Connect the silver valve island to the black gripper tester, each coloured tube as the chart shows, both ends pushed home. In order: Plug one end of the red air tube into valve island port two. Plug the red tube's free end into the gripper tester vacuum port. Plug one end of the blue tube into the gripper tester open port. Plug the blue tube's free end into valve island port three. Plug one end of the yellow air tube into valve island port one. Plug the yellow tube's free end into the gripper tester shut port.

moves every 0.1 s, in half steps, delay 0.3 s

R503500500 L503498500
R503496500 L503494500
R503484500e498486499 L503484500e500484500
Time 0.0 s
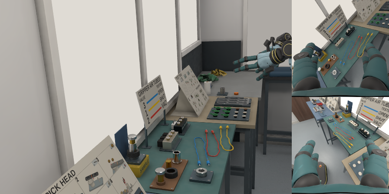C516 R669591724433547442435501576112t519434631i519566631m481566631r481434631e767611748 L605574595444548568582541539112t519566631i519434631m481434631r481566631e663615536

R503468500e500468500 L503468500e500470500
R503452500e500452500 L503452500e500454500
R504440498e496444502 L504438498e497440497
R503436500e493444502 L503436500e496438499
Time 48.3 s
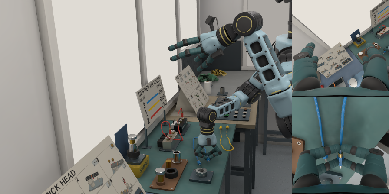C516 R562677603500600501600500502000t519494610i519508610m481511608r481490608e624613648 L532543513427548549568541561112t519566631i519434631m481434631r481566631e604584473

Ri500489492m500492495r500508495
Rt500507494i500488491m500492494r500508494
Rt500508494m500491494r500509494
R500494503503498503500i500487490m500491493r500510493
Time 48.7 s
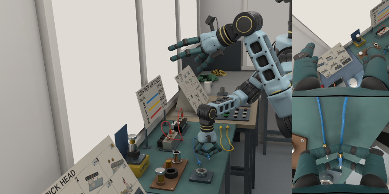C516 R562675603500600501600500502000t519494609i519507610m481510608r481490608e624613648 L532543513427548549568541561112t519566631i519434631m481434631r481566631e604584473

R499484507509496505500t500508493i500487489
R496474517516490509500t500509493i500486489m500490492r500511492
R493468530525486511500
R490470549531482516500
R486474564536482517500
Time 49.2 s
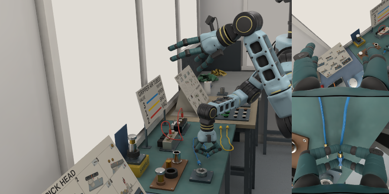C516 R562673604498600505600502504000t519494609i519507610m481510608r481490608e623612649 L532543513427548549568541561112t519566631i519434631m481434631r481566631e604584473

R482478577537480521500
R480480585539480519500e502492541
R480482593537480521500
R481484597539480519500
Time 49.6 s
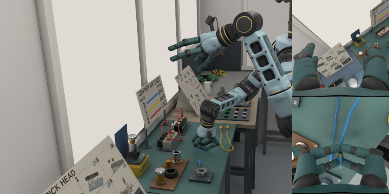C516 R559668614486596524598510516000t519494609i519507610m481510608r481490608e622611654 L532543513427548549568541561112t519566631i519434631m481434631r481566631e604584473

R480484601537480521500
R481482604537480521500
R479482605536480522500
R481482607537480521500
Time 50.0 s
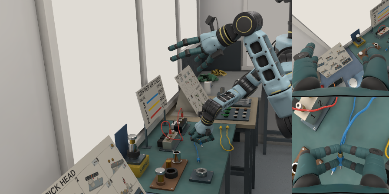C516 R554665631471586541593517531000t519494609i519507610m481510608r481490608e623609663 L532543513427548549568541561112t519566631i519434631m481434631r481566631e604584473

R482482608536480522500
R482480608534480521500
R482478608534480521500
R482476608536480520500
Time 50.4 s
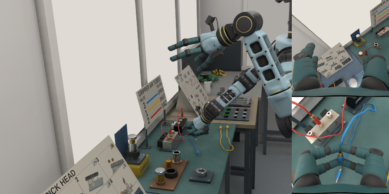C516 R551662647457573553587520545000t519494609i519507610m481510608r481490608e625607672 L532543513427548549568541561112t519566631i519434631m481434631r481566631e604584473

R482476608536480520500
R484474606534478521500
R483474604534478521500
R486474601534476521500
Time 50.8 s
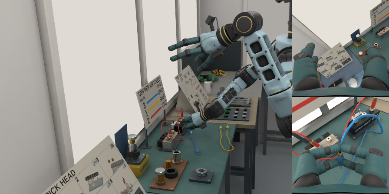C516 R546657668440553560577519561000t519494609i519507610m481510608r481490608e631601685 L532543513427548549568541561112t519566631i519434631m481434631r481566631e604584473

R485476595536476520500
R484478591536474520500
R484482581533476520500
R485488568531476519500
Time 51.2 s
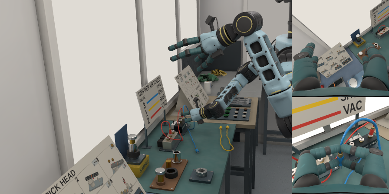C516 R543653684428534560568515572000t519495609i519507610m481510608r481490608e635598691 L532543513427548549568541561112t519566631i519434631m481434631r481566631e604584473

R486496551527480515500
R486504535521482512500
R489508522516486509500
R493510512510490506500
